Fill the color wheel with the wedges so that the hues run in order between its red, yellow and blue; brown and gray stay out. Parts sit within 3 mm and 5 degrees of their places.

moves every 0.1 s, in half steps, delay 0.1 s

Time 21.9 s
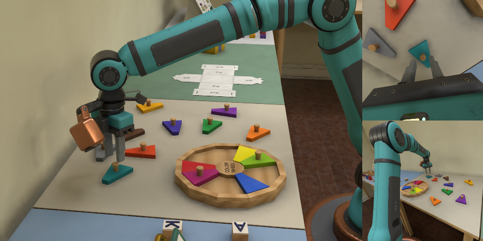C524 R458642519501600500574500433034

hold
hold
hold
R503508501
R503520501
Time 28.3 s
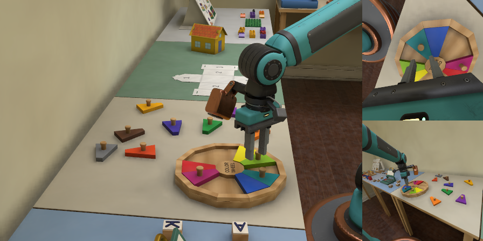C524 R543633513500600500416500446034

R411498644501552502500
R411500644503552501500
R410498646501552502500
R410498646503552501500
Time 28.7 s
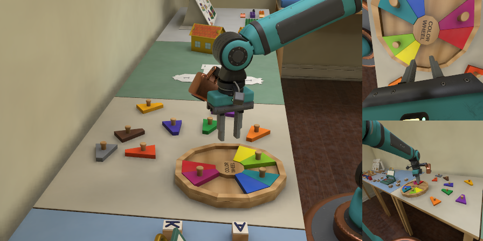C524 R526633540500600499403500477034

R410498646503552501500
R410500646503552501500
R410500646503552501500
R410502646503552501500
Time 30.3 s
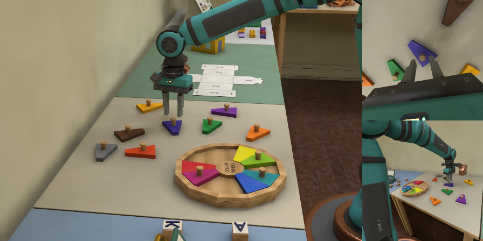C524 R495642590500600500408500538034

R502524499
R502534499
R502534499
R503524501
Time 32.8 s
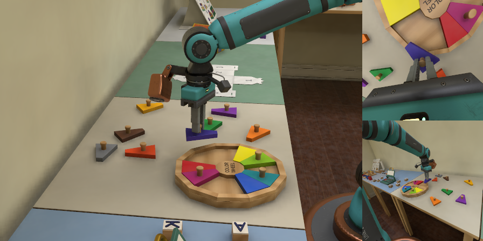C524 R515633534500600496471496404016

R545498382496398506500
R545498382496398506500
R548498383496398506500
R548498383496400506500
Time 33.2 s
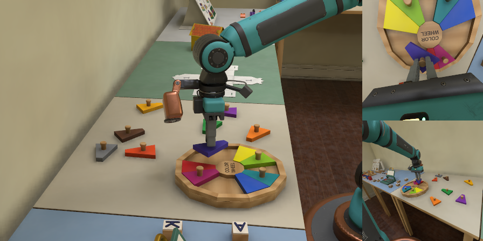C524 R521633517499600495523495403016

R546498384496400506500
R543500387498404505500
R537506402498416505500
R530516422499432504500
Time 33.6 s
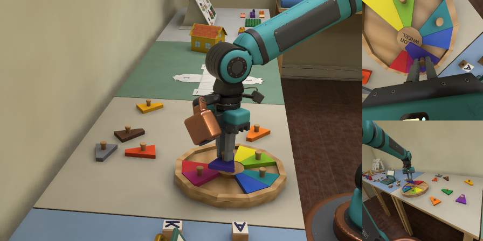C524 R528633498500600494572496431016

R519526453499458503500
R511532477
R504526494498494501500
R502516499
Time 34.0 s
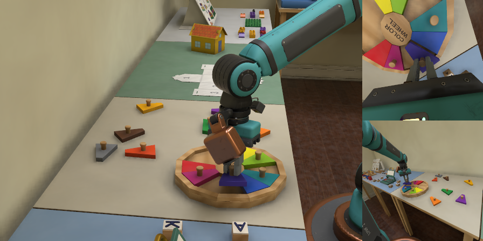C524 R530638492500600493584496445016

hold
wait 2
R503498501
R503500501
R503504501
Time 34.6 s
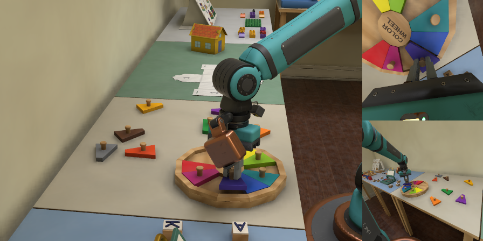C524 R530639492499600493584497445016

R501506504
R501508504
R502510506
R502510506
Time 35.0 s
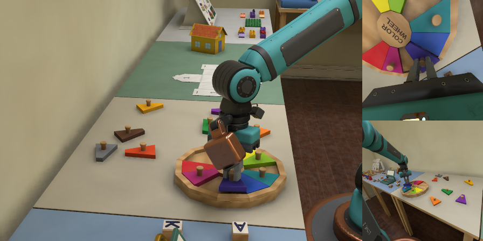C524 R530641492499600493584497445016

R503510503503500501500
R503510501507500502500
R504510499511500500500
R504510499513500500500
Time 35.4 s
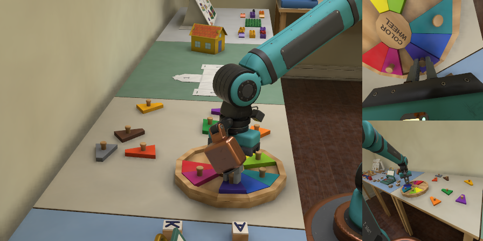C524 R530643492499600497584499445016

R504506499
hold
hold
R503498501
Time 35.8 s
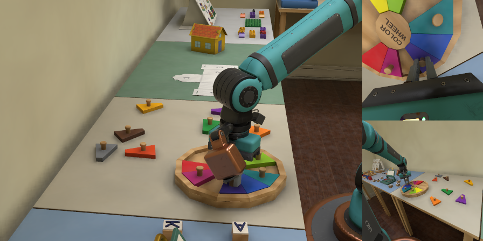C524 R530644492499600500584500445016

hold
hold
R503498501500500500518
hold
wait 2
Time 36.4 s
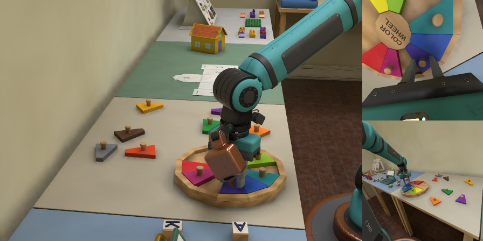C524 R530644492499600500584500445034

R503482501
R503452501
R502432518
R505434551500502500500
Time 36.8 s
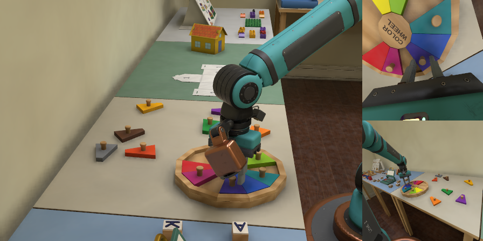C524 R530637493499600500584500445034

R507456593500506500500
R510478630500510500500
R511490651502512499500
R512496661502512499500
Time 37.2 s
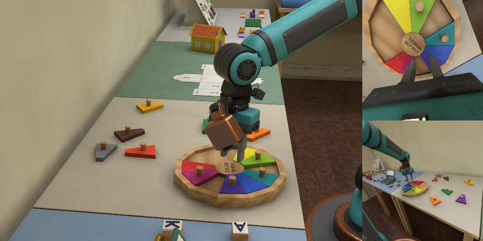C524 R532633514500600499581500441034

R511498664502510499500
R512498666502510499500
R512498666502510499500
R512498666503512501500
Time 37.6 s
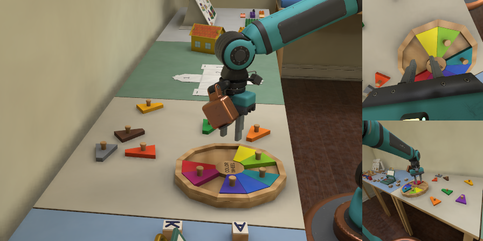C524 R534633542500600499577499436034

R512498666503512501500
R512498666503512501500
R512498666502510499500
R512498666502510499500
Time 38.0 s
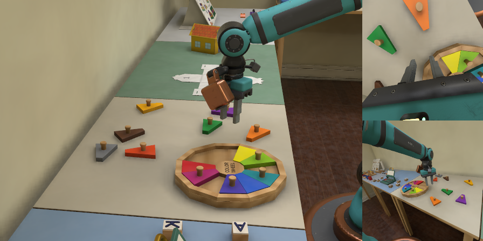C524 R536633569500600499572499431034

R512498666502512499500
R512498666503512501500
R512500666503512501500
R512506666503510501500
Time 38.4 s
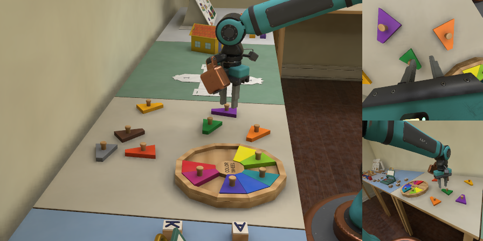C524 R538633594499600499568499427034

R509518652504510499500
R508530631504508499500
R505540594504506499500
R504542554
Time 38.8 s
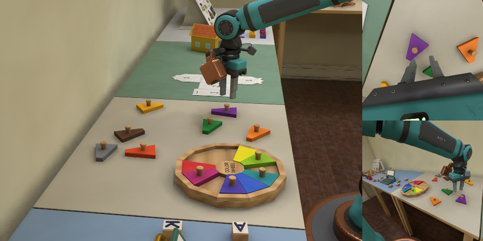C524 R539637617500600499564500423034

R502536523
R502522506
R500510500
hold
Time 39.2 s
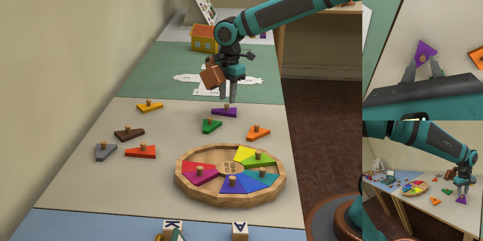C524 R539642619500600500564500423034

hold
R502498499
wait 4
R499498498
hold
hold
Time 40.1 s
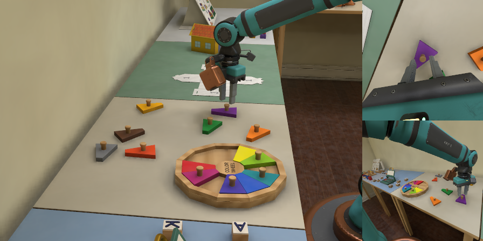C524 R539642619500600500564500423034

hold
R502510499
R501522497
R501534497
R501534497
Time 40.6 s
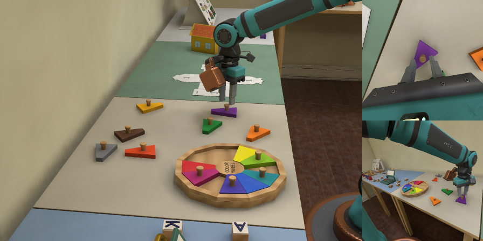C524 R539645619500600500564500423034

R502526499
R502516499500500500466
hold
hold
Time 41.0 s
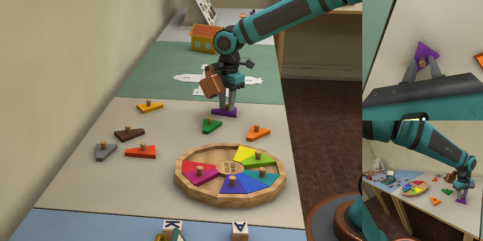C524 R539649619500600500564500423017

hold
R502496499
R502474499
R501448496500502500500
R498418484498508501500
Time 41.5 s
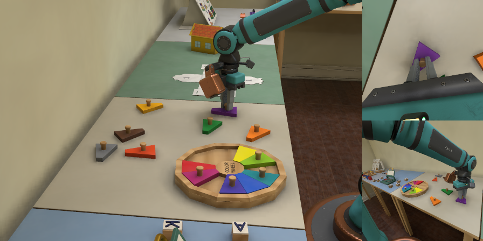C524 R539646619500600500564500423016

R495408462498518501500
R488424419498538501500
R484452376498556501500
R480478346498570501500
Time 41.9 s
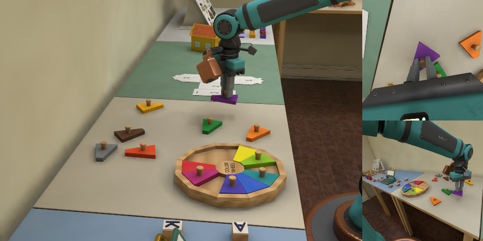C524 R537633608500600500549500413016

R477490334496576501500
R476496330496578501500
R476500330494578502500
R476500330494578502500
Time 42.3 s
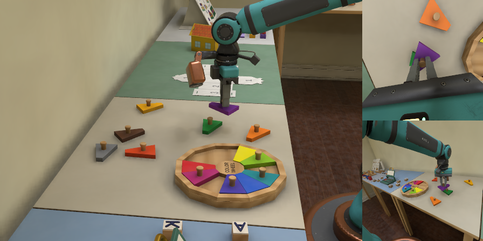C524 R532632577499600499500499400016

R477500332492578503500
R475498333494578500500
R475498333494578500500
R474498331493578498500
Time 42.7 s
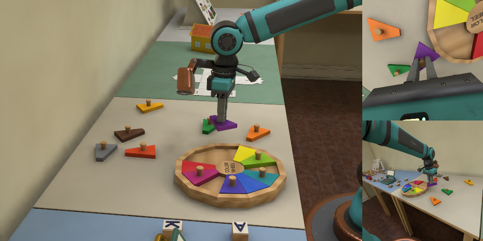C524 R528632552498600497461496408016

R476498330492578501500
R476500330493578498500
R477500332493578498500
R477500334493578498500
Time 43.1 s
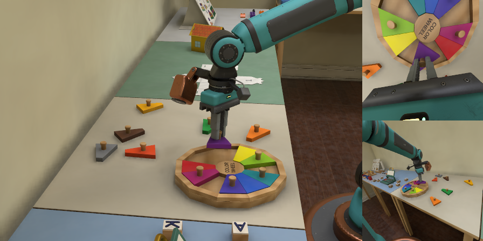C524 R523633520496600495421494439016

R478500340495574498500
R480506361495564498500
R483516387497552497500
R492528429497534497500
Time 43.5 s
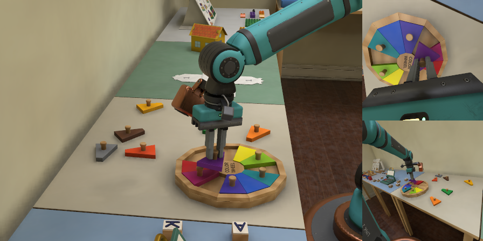C524 R519634498496600495404495472016

R496534463
R500528489
R502516499
R503504501
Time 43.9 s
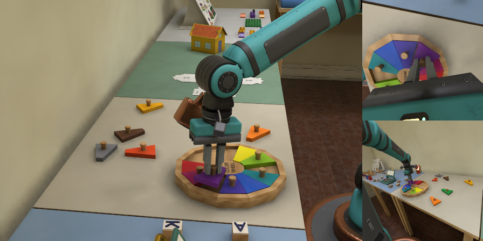C524 R519639495496600494403495476016

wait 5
R503496503
hold
hold
hold
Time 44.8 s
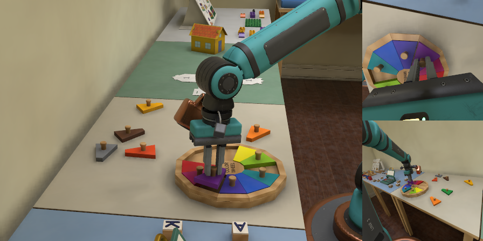C524 R519639495496600494403495476016

hold
R503500501
R503504501
R505506502499500503500
R506508504
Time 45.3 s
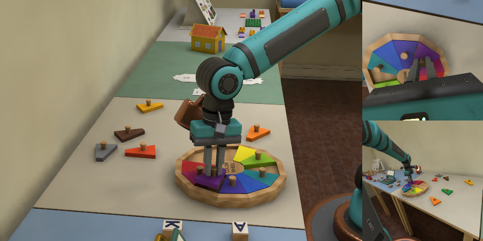C524 R519640495496600494403495476016

R506508504
R504510505500500500500
R503510503502500499500
R503510501505500496500
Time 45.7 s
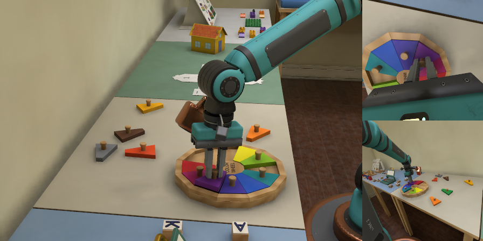C524 R520642496496600494403494476016

R502510499509500495500
R502510499511500494500
R502508499509500495500
hold
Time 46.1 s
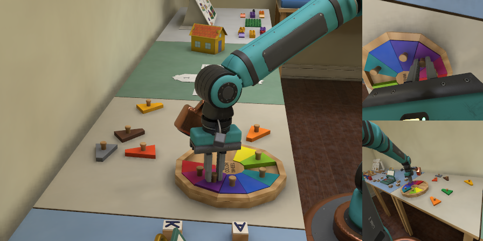C524 R519644496499600499403498476016

hold
hold
R503498501500500500518
hold
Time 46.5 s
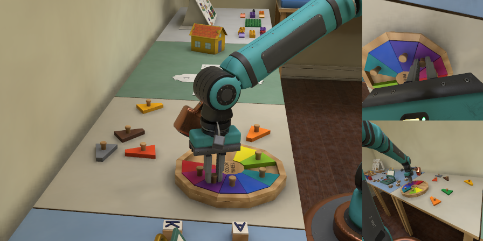C524 R519644496499600500403499476028

hold
hold
R500492500
R502466499
R498440505
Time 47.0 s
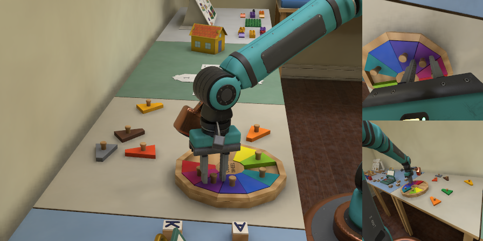C524 R519642495500600500403500476034

R481432526
R457444551500502500500
R429468580500504500500
R411484602500506500500
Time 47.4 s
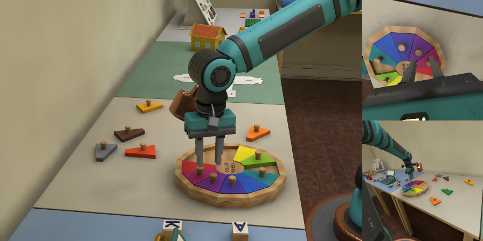C524 R513634502500600500403500477034

R400494614500506500500
R398496619
R396498620500504500500
R396498620501504502500
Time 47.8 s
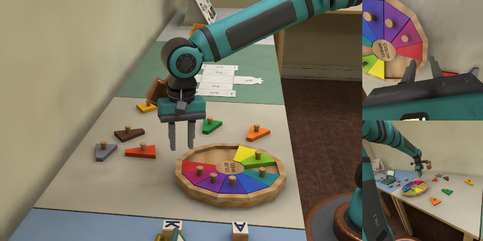C524 R496633522500600499402500479034

R398504619503506501500
R400510614503506501500
R414522598
R432534579501504502500
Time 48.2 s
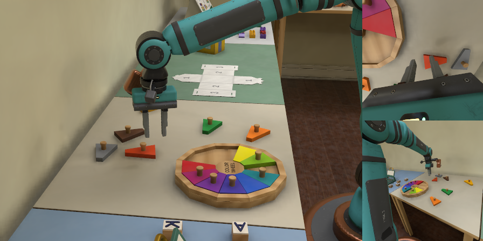C524 R479635541500600500402500483034

R460540548
R481536524
R494526508
hold
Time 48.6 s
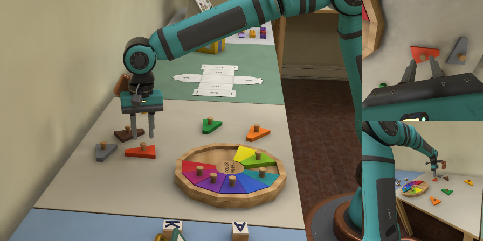C524 R474641547500600500401500484034

hold
hold
R502498499
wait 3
R503510501
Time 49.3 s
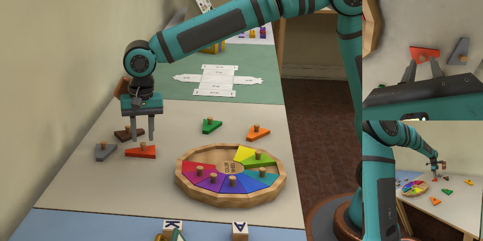C524 R474642547500600500401500484034

R503522501
R503532501
R503534501
R503526501
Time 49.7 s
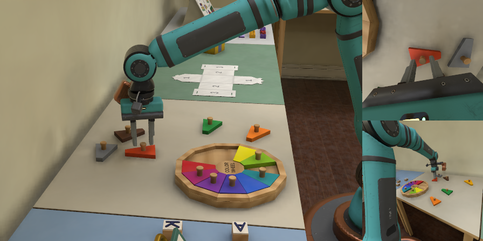C524 R474648547500600500401500484034

R503516501500500500466
hold
hold
hold
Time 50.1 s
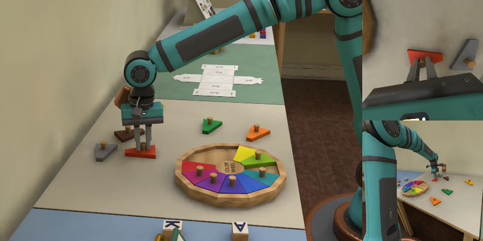C524 R474649547500600500401500484016

R503494501
R503472501
R503446501500498500500
R508418497500490500500
R514410493500476500500
R529424486501450502500
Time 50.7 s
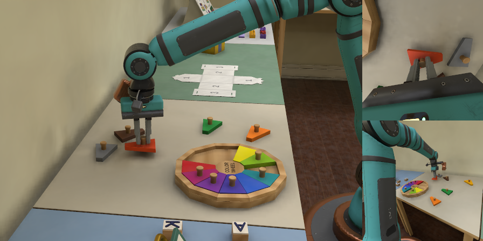C524 R475639547500600500402500479016

R542450481501426502500
R551476476503410501500
R554488472503406501500
R554496472503406501500
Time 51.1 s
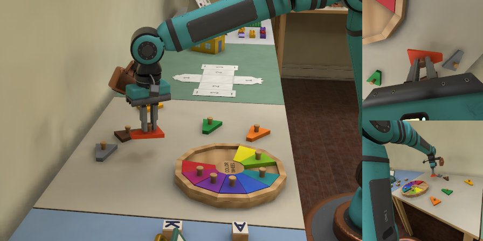C524 R481633544499600501418500442016

R554496472503406501500
R553498475503404503500
R552496473503404503500
R552496473505404502500
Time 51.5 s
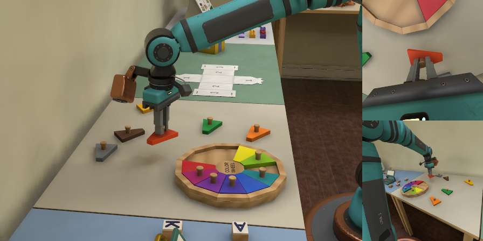C524 R489633539497600502462501408016

R552496473504406501500
R554498472506406500500
R555498474506406500500
R555496474506404500500
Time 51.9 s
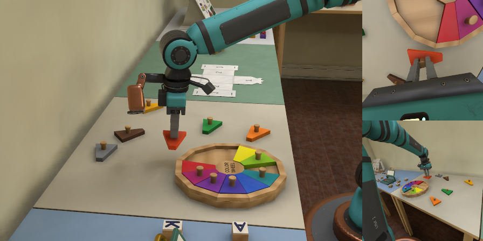C524 R499633533495600504524505403016

R553496475506404498500
R554496472506404498500
R552500473505408496500
R547510477505420496500
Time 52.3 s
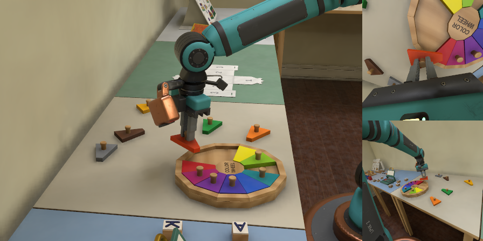C524 R508633529493600504572508431016

R536520483503438497500
R522530490501462497500
R511528496
R504522499
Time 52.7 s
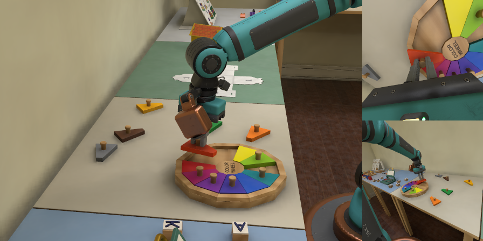C524 R512636526494600504588507454016

R503512501
hold
hold
hold
